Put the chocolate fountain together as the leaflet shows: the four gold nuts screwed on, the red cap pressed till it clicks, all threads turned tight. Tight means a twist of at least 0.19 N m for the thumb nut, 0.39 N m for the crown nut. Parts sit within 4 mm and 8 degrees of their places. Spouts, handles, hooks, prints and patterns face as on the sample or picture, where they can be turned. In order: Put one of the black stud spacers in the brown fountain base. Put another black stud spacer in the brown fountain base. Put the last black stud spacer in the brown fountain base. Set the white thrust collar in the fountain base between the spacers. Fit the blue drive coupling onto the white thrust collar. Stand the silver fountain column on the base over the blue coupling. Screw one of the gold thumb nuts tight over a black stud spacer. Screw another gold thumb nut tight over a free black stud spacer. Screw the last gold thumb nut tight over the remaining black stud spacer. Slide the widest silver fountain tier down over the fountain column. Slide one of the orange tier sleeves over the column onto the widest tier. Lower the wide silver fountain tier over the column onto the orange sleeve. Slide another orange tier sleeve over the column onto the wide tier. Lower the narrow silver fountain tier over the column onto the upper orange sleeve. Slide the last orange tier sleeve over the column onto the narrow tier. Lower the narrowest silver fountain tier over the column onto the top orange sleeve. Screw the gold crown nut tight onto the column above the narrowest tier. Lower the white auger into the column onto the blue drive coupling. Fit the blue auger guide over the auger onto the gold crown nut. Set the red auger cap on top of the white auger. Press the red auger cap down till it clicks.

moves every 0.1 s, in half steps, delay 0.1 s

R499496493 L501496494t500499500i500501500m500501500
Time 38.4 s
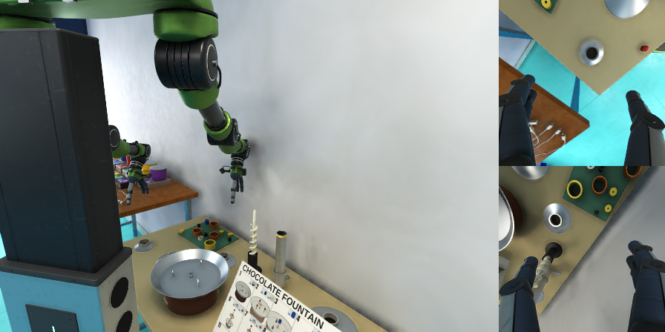C516 R484625556500600500518500598126t500425646i512574647m488574647e474539493 L358636570500600500482500402126t500575645i512426647m488426647e356549506

R493498504507500502500 L497500497503494500500t500491500i500509500m500509500
R481500521516500507500 L494508502506484501500t500488500i500512500m500512500
R465500539528500516500 L487520503511466501500t500489500i500511500m500511500
R448492553541500526500 L477528501513446503500t500489500i500511500m500511500
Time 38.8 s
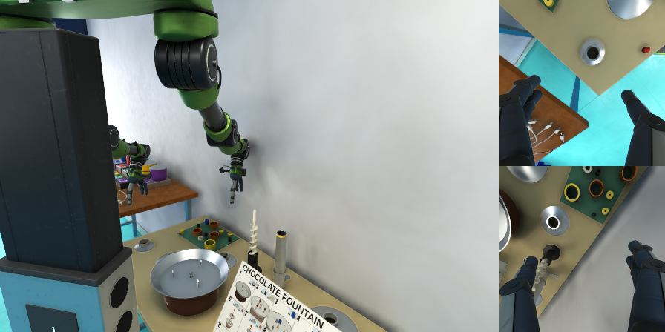C516 R482626559498600504518496598126t500425646i512574647m488574647e473540492 L357637571500600501486501401113t500566646i512436647m488436647e356550506

R443476557549500532500 L471534496514426501500t500489500i500511500m500511500
R445458553555502535500 L466536489515412503500t500489500i500511500m500511500
R454432545558504536500 L463534483516402500500t500489500i500511500m500511500
R465410533559506537500 L462532479516398500500t500489500i500511500m500511500
